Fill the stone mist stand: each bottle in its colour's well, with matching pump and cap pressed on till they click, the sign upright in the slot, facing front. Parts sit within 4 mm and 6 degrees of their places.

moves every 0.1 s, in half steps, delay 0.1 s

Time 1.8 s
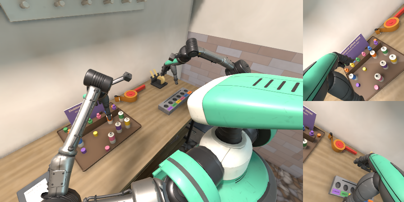C539 R528597422501600500440500580096t515488623i521606624m504606625r487607622l472604602e619583418 L450598357500600501561500421096t515512623i521394624m504394625r487393622l472396602e448596267

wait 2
Ri501500500r500489501l500498501
Ri502500500m501500500r500458494l502476507
Rm502500500r502437467l506446496
Rm502500500r503449447l507439468
Ri501500500r502476456l505461455
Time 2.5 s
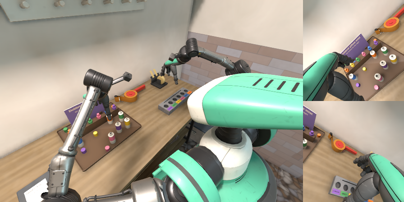C539 R528597422501600500440500580096t515488623i523605624m505606625r488551603l476563606e619583418 L450598357500600501561500421096t515512623i521394624m504394625r487393622l472396602e448596267

Rr501496479l501489465
Rl500501483
Rr500500498
Rr500501496l501500497 B500500503
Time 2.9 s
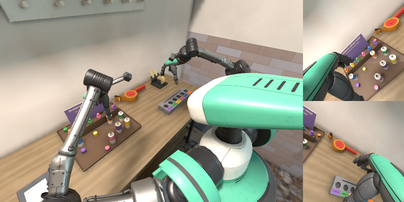C539 R528597422501600500440500580096t515488623i524605624m506606625r490539570l478539562e619583418 L450598357500600501561500421096t515512623i521394624m504394625r487393622l472396602e448596267

B500500511
Rr500500498 B500501523
Rr500500499 B501501534
B501501544
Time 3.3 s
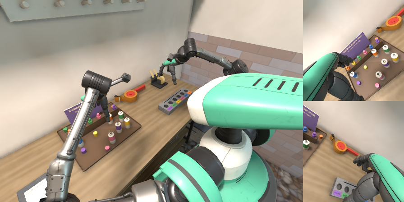C539 R522597420501600500436500577096t515488623i524605624m506606625r490540567l479539560e611583421 L448598351500600500565500424096t515512623i521394624m504394625r487393622l472396602e451596259

B501501554
B500502563
B500502569
B501502574
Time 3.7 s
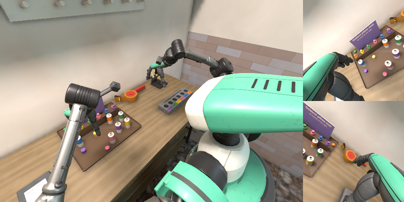C539 R503597410501600500424500565096t515488623i524605624m506606625r490540566l479539560e589583426 L441599330500600500577500436096t515512623i521394624m504394625r487393622l472396602e460596238

B501502578
B501503580
B501502580
B501502578
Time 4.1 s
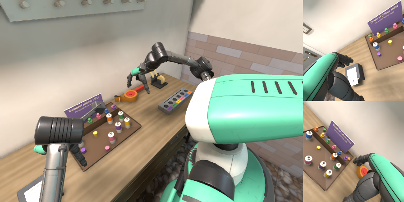C539 R477597388501600501410500543096t515488623i524605624m506606625r490540566l479539560e560583426 L438599294500600501591500458096t515512623i521394624m504394625r487393622l472396602e478596214

B501502574
B501502569
B500502562
B500502554
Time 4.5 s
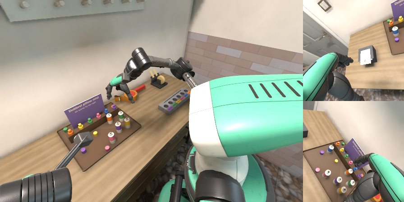C539 R463597368500600501403500526096t515488623i524605624m506606625r490540566l479539560e534583421 L442599270500600501597500475096t515512623i521394624m504394625r487393622l472396602e498596196

B501501544
B501501533
B500501522
B500500511
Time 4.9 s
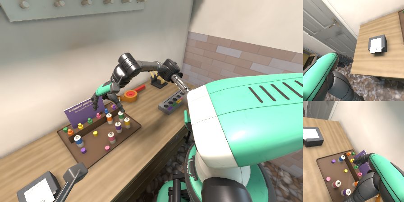C539 R456597355500600501401500514096t515488623i524605624m506606625r490540566l479539560e522583416 L446598254500600501599500487096t515512623i521394624m504394625r487393622l472396602e509596189

hold
hold
hold
hold
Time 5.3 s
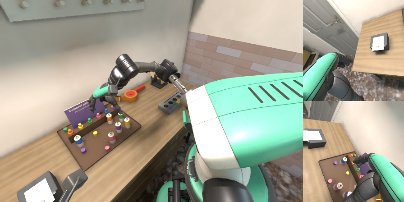C539 R455597354500600501401500513096t515488623i524605624m506606625r490540566l479539560e521583416 L447598253500600501599500488096t515512623i521394624m504394625r487393622l472396602e510596189

hold
R483506519500506500500t500504501i500493501m500496500 L517500477
R463514539501512502500t500510501i500487501m500490500 L533498454
R445522556501518502500t500511501i500486501m500488500 L545498435
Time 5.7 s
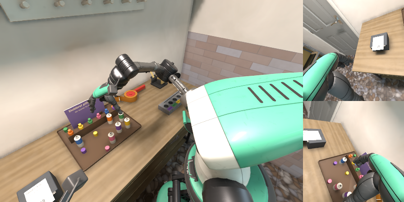C539 R452598356500600501401500516096t515490624i524601625m506604625r490540566l479539560e521584417 L449599250500600501599500488096t515512623i521394624m504394625r487393622l472396602e515598186

R437528567501520502500t500513500i500489500m500488500 L548500432
R431530574501522504500t500512500i500489500m500488500 L542500440
R428530577501524504500t500513500i500489500m500488500 L533498454497500499500
R426530577501524504500t500513500i500489500m500488500 L517498475
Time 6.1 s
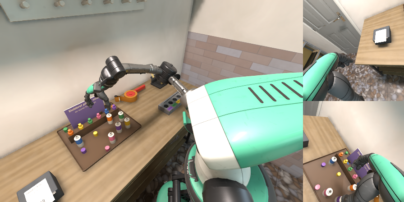C539 R439603371499600501405498531065t515506624i524585626m506588625r490540566l479539560e520588417 L458599237499600501599501488096t515512623i521394624m504394625r487393622l472396602e528601180

R425532576501524504500t500512500i500488500m500488500
R427532575504524505500t500510500i500488500m500488500 L500500500
R427532575504524505500t500509500i500494500m500489500
R427530575501522504500t500508500i500495500m500495500
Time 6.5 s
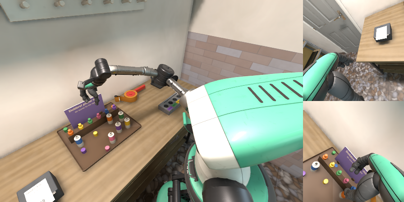C539 R423610387498600503412497547036t515520624i524570626m506573625r490540566l479539560e516590415 L460598235500600500599500488096t515512623i521394624m504394625r487393622l472396602e529601180

R427530575501522504500t500503500i500498500m500496500
R427530575502524506500m500499500
R429530574502524506500t500503499i500497499m500496499r500500499l500500499
R430530572501524504500t500502500i500500499m500499500r500501500
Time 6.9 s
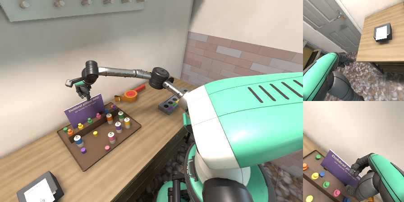C539 R406617405496600504422495563027t515525624i524567626m506568625r490540566l479539560e508592407 L460598235500600500599500488096t515512623i521394624m504394625r487393622l472396602e529601180

R437534563503522503500r500501500
R457544541503514503500i500501500r500500501
R480550520l500500501
R493532509
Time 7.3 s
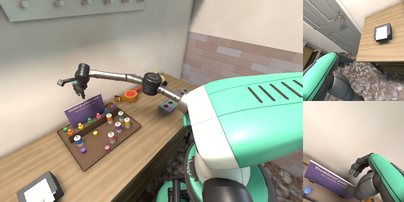C539 R397625415496600505429494571025t515527624i524567625m506567625r490540566l479539559e501595399 L460599234500600500599500488096t515512623i521394624m504394625r487393622l472396602e529601180

R499510503
Rr500500499
hold
hold
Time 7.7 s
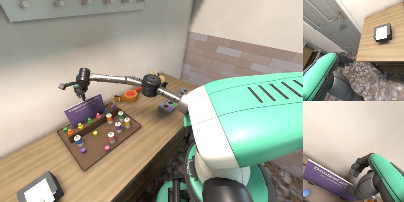C539 R397628415495600505430493571025t515527624i524567625m506567625r490540566l479539560e501596399 L460598235500600500599500488096t515512623i521394624m504394625r487393622l472396602e529601180

L500500500
hold
R499498498
hold
hold
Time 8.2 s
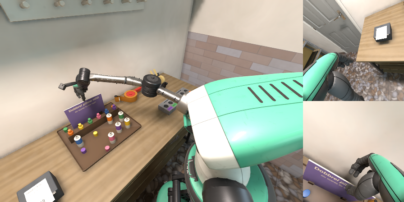C539 R396628415495600505430493571025t515527624i524567625m506567625r490540566l479539560e501596399 L460598235500600500599500488096t515512623i521394624m504394625r487393622l472396602e529601180

hold
R500514506
R501532510t500503500i500499501m500497500
R501542508t500505500i500497501m500495500
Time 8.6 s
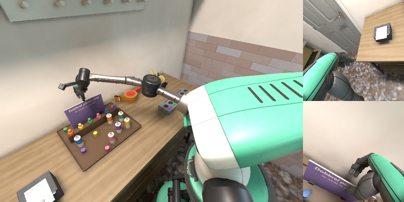C539 R396630416495600505430493571025t515527624i524567625m506567625r490540566l479539560e501597400 L460599235500600500599500488096t515512623i521394624m504394625r487393622l472396602e529601180

R499542504t500505500i500496500m500495500
R501536502t500504500i500494500m500495500
R502528499t500504500i500494500m500495500
R502516499t500504500i500494500m500495500
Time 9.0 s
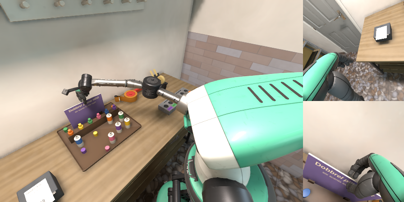C539 R396639417495600505429493570012t515533624i524561626m506560626r490540566l479539560e501601401 L460599235500600500599500488096t515512623i521394624m504394625r487393622l472396602e529601180

Rt500504500i500494500m500495500
R501500502t500504500i500494500m500495500
Rt499505500i500494500m500495500
R500500500t499505500i500495500m500495500
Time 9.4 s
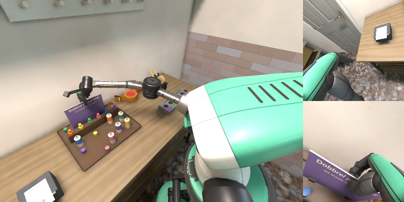C539 R396639417495600505429493571003t516537625i524555626m506555626r490540566l479539560e502601402 L460598235500600500599500488096t515512623i521394624m504394625r487393622l472396602e529601180

Rt500503499i499497499m500498499
Rt501510496i498494497m500495497r500500498l500500498
Rt502518493i498491496m500492495r500500497l501500497
R500496500t503520492i498491496m499491495r500500497
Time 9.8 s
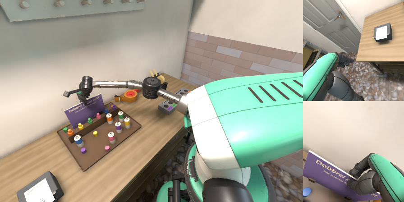C539 R396640417495600505429493571000t515538624i523552626m506553625r490540565l478539559e502601401 L460599235500600500599500488096t515512623i521394624m504394625r487393622l472396602e529601180

R500474500t502520492i498490496m499491495r500500497l501501497
R502446499r500500497
R504420501r500500497l500500498
R510404499r500500497l500500498
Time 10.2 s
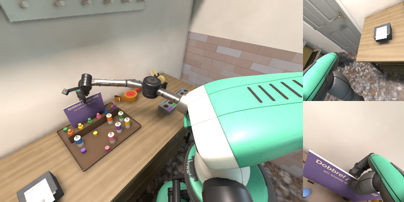C539 R397632417495600505430493571000t515539624i525552625m507553625r490540561l479540555e501597400 L460599235500600500599500488096t515512623i521394624m504394625r487393622l472396602e529601180

R523396498500498500500
R538398499500494500500t503520492r500501497l500501498
R556408501499492498500
R572420500499490496500
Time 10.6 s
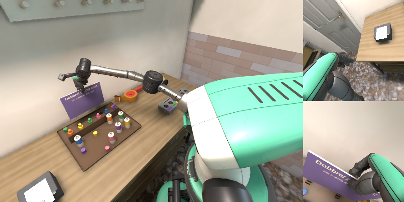C539 R402611416495600505428493569000t515539624i525552625m507553625r490540558l479540553e506589404 L460599234500600500599500488096t515512623i521394624m504394625r487393622l472396602e529601180

R587434499497490497500r499501499l500501498
R597446499497488497500
R604458499499488496500
R606466499499488496500r500502499
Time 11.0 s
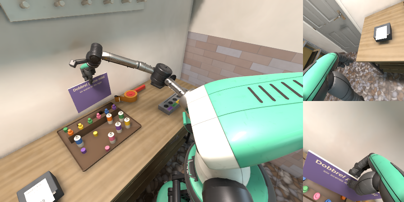C539 R421598416496600504422494563000t515539624i525552625m507553625r490541557l478541551e520587417 L460599235500600500599500488096t515512623i521394624m504394625r487393622l472396602e529601180

R606474499497488497500e577504549
R607478498497488497500
R609482497498488494500
R609486497498488494500
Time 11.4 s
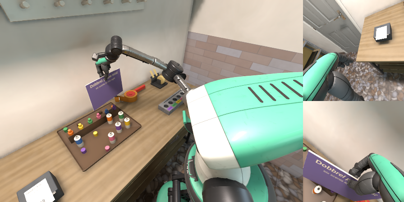C539 R444593415496600503417495556000t515539624i525552625m507553625r490543556l478542551e537589427 L460598235500600500599500488096t515512623i521394624m504394625r487393622l472396602e529601180

R610490499496488495500
R610492499496490495500
R610496499498490494500
R605500497499490496500
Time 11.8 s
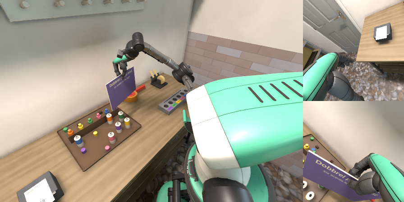C539 R467591415498600501413498549000t515539624i525552625m507553625r490543556l478542551e552595432 L460599235500600500599500488096t515512623i521394624m504394625r487393622l472396602e529601180

R586508497499492496500
R563516499
R534514499
hold
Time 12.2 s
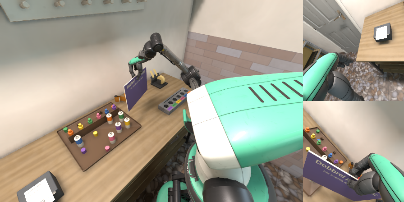C539 R484593414500600501411499545000t515539624i525552625m507553625r490543556l478542551e563600433 L460598235500600500599500488096t515512623i521394624m504394625r487393622l472396602e529601180

hold
hold
hold
Lr500502500
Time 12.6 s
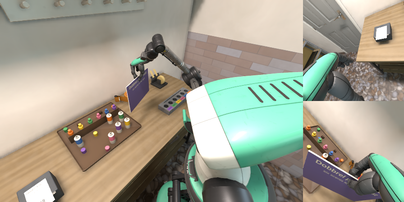C539 R484594414500600500411500545000t515539624i525552625m507553625r490543556l478542551e563600433 L460599235500600500599500488096t515512623i521394624m504394625r487393622l472396602e529601180

Rt504520492 Li501500500m501500500r500520501l501508504
Li502500500r501552487l503537506
Li502500500m502500500r502562458l507561486
Lr502542447l506554457
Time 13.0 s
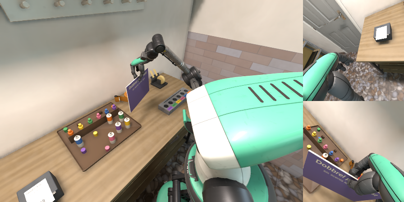C539 R484594414500600500411500545000t516539624i525552625m507552625r490543556l478542551e563600433 L460599235500600500599500488096t515512623i523395624m505394625r488445607l474435607e529601180

Lr502515460l504526453
Lr501502486l501504472
Lr500500498l500499491
Lr500500497
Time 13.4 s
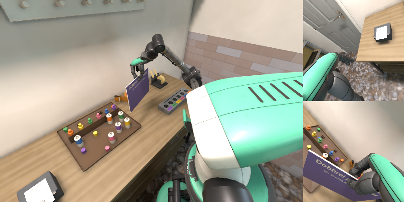C539 R484594414500600500411500545000t516539624i525552625m507552625r490543556l478542551e563600433 L460598235500600500599500488096t515512623i523394624m506394625r490461569l479461562e529601180

Lr500500498 B499498493
Lr500500498l500500499 B497494480
B494490466
B491486454
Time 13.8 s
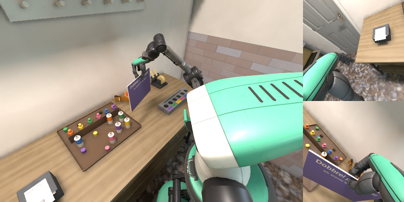C539 R491594420501600501414500550000t516539624i525552625m507553625r490543556l478542551e571600435 L457599242500600500598500483096t515512623i523394624m506394625r490460567l479461560e524601184

B489482442
B488480434
B487479428
B486479425
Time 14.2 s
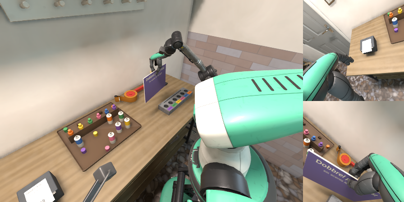C539 R521594441501600500424500566000t516539624i525552625m507552625r490543556l478542551e602600440 L454599272500600500593500464096t515512623i523394624m506394625r490460567l479461560e508601202

B486479425
B487479429
B489481436
B490484445
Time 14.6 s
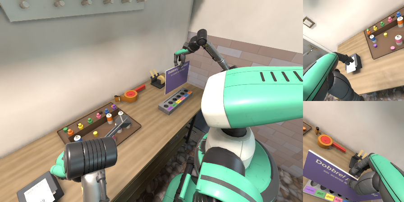C539 R558594455500600500440500580000t516539624i525552625m507552625r490543556l478542551e637600437 L458598305500600500584500446096t515512623i523394624m506394625r490460567l479461560e495601225

B492487456
B495490469
B498495484
B499497491
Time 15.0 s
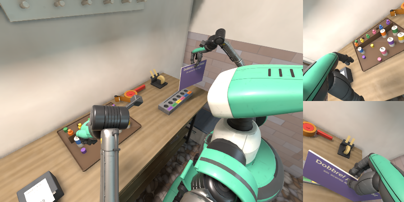C539 R576594459500600500448500585000t516539624i525552625m507552625r490543556l478542551e653600434 L461598319500600500578500438096t515512623i523394624m506394625r490460567l479461560e491601236

B500495485
B500490472
B500486459
B500481447
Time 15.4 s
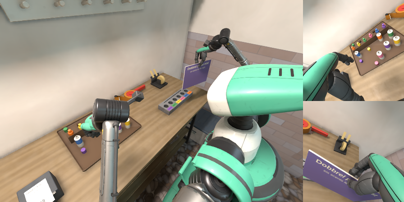C539 R585593461501600500453500588000t516539624i525552625m507552625r490543556l478542551e664600432 L462599328500600500574500433096t515512623i523394624m506394625r490460567l479461560e487601247

B501478437
B500476430
B500475426
B500474425
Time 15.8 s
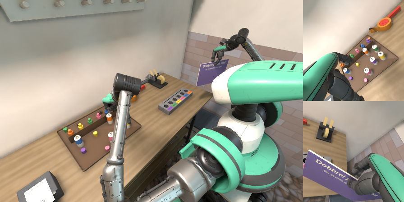C539 R624594468501600500473500596000t516539624i525552625m507552625r490543556l478542551e691600422 L475599365500600500558500419096t515512623i523394624m506394625r490460567l479461560e481601277

B500475427
B499476433
Rt505521492i496490496 B500479441
B500483452
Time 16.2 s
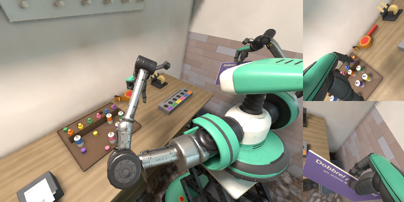C539 R656594467500600500491500600000t516539624i525552626m507552625r490543556l478542551e716600408 L491598392500600500543500410096t515512623i523394624m506394625r490460567l479461560e481601307

B500488465
B500493479
hold
hold
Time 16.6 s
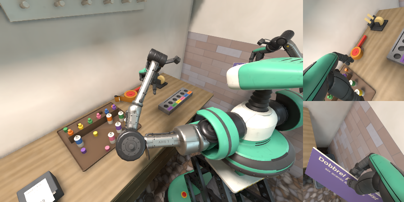C539 R672594463500600500500500600000t517540624i523553626m507552625r490543556l478542551e724600401 L501598404499600500534500406096t515512623i523394624m506394625r490460567l479461560e483601317

Rt503519492i498487495
hold
hold
hold
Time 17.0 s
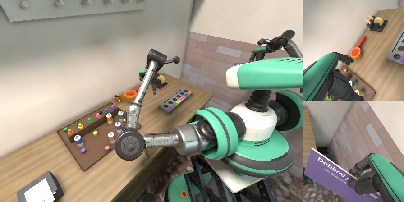C539 R671594463500600500500500600000t516539624i525552626m507552625r490543556l478542551e724600401 L500599403500600500534500406096t515512623i523394624m506394625r490460567l479461560e483601317

hold
hold
L487508500502492499500t500496501i501507501m500504500
L475516501504482499500t500490501i501513501m500510500
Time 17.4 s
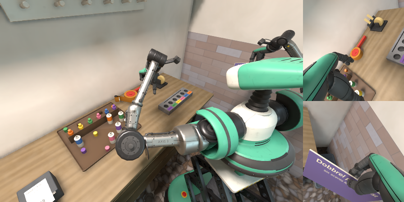C539 R671594463500600500500500600000t516539624i525552626m507552625r490543556l478542551e724600401 L500599403500600500535500406096t515512623i523395624m506394625r490460567l479461560e483601316

L462524501506474498500t500489501i500514501m500512500
L454528502506468498500t500487500i500512500m500512500
L450532503506464500500t500488500i500511500m500512500
L450532503508464499500t500487500i500511500m500512500
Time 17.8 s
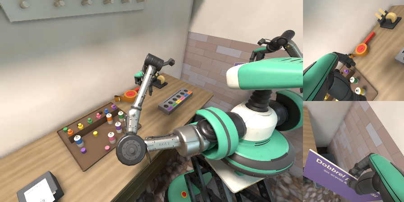C539 R671594463500600500500500600000t516539624i525552626m507552625r490543556l478542551e724600401 L492604404501600504553503415073t515498624i524412626m506408625r490460567l479461560e484603312

L452532502508464497500t500494500i500504500m500511500
L452532502508464497500t500495500i500503500m500505500
L450532503506464500500t499500500m501500500
L450532503506464500500t500495500i500504500m500501500r500499498l500500499
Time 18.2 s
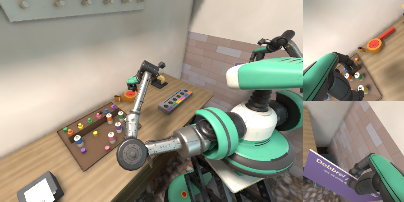C539 R671594463500600500500500600000t516539624i525552626m507552625r490543556l478542551e724600401 L481611405501600510574505433054t515489624i524419626m506419625r490460567l479461560e485604308

L450532503508464499500t500499500i500501500r500499499l501500500
L450534503508464499500t500497500i500502500
L450532503506464498500t500499500i500499500l500500501
L452532502506466498500
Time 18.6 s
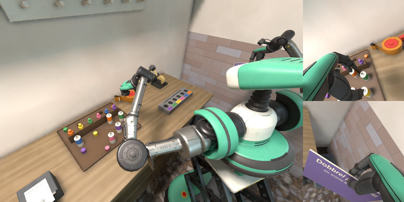C539 R671594463500600500500500600000t516539624i525552626m507552625r490543556l478542551e724600401 L470618406499599515589508455050t515486624i524422626m506420625r490459566l479461559e485605308

L452532502506464500500
L450532503508464499500
L450534503508464499500
L450532503506464500500
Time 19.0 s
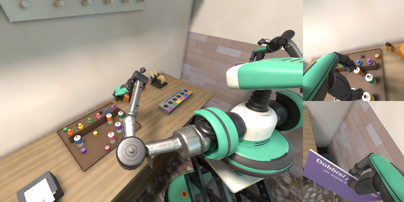C539 R671594463500600500500500600000t516539624i525552626m507552625r490543556l478542551e724600401 L459625407497598519598507481050t515486624i524421626m506420625r490459566l478461560e484605310

Rt503521491i496489495m499492496 L452532502506464498500
L453532504508464497500
L450532503508464499500
L450532503506466500500
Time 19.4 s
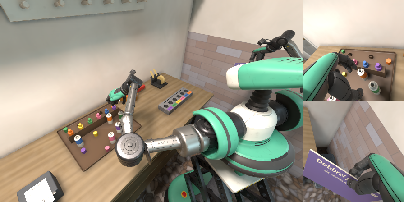C539 R671594463500600500500500600000t516540624i524552626m507553625r490543556l478542551e724600401 L447633408492597523599506511050t515486624i524421626m506420625r490459566l478461560e483606315

L452534502506466498500
L453532504506464498500
L459532504506466500500
L465532502506470500500
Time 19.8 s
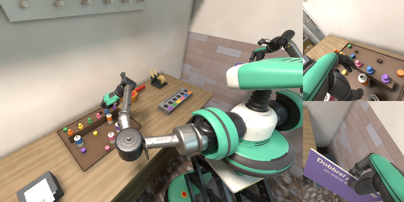C539 R671594463500600500500500600000t516540624i524552626m507553625r490543556l478542551e724600401 L438640409488596524594503533050t515486624i524421626m506420625r490459566l478461560e482608322

L477542500504480499500
L485548501
L494532500
L500512500
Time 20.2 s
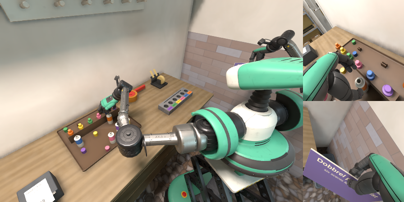C539 R671594463500600500500500600000t516540624i524552626m507553625r490543556l478542551e724600401 L433649409486596525590502544050t515486624i524421626m506420625r490459566l478461560e481609325

L502500499
hold
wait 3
L500498500
hold
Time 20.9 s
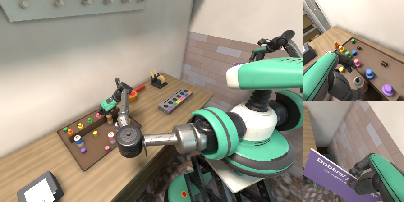C539 R671594463500600500500500600000t516540624i524552626m507553625r490543556l478542551e724600401 L433649409486596525590502544050t515486624i524421626m506420625r490459566l478461560e481609324

hold
hold
L499514496t500496500i500505500m500505500
L495530493i500502500m500502500l500500499
L495540493500498500500t500498500i500502500m500502500
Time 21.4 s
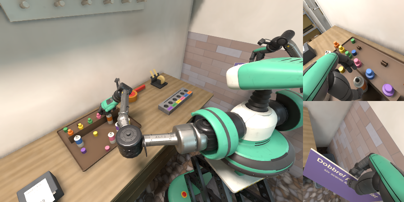C539 R671594463500600500500500600000t516540624i524552626m507553625r490543556l478542551e724600401 L433652409486596525590502544045t515483624i524424626m506423625r490459566l478461560e481610324

L498540494t500499500i500502500m500501500
L499536498t500494499i500504499m500504499r500500499l501500499
L499528498t500496500i500505500m500505500r500501500l501500500
L500516500t500496500i500505500m500505500
